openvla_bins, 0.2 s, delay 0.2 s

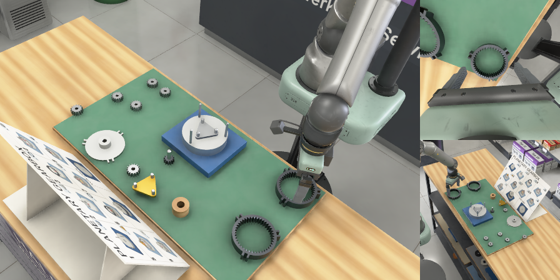R 214 88 991, -8 64 77, 21 -74 64, 110. Camera 866, 8 -64 -76

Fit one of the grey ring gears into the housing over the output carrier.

128 128 128 128 128 128 255
